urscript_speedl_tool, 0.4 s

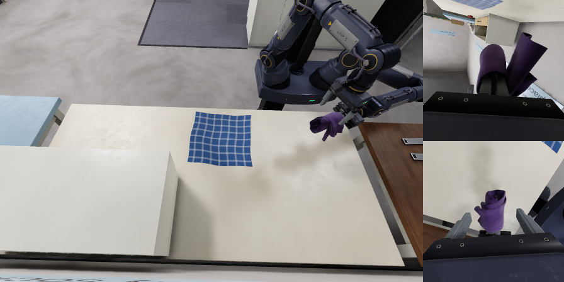R 464 551 468, -1 100 0, -42 -1 91, 90. L 496 625 483, -93 0 -36, 35 9 -93, 6. Base. Camera 824, 2 85 52, 100 -2 0

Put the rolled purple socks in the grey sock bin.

speedl(in_tool([0.001, 0.000, 0.000, 0.00, 0.00, 0.00]), a=5) # right
rq_move(46) # right
speedl(in_tool([0.000, 0.000, 0.001, 0.00, 0.00, 0.00]), a=5) # left
rq_move(252) # left
set_base([0.000, -0.041, 0.000])
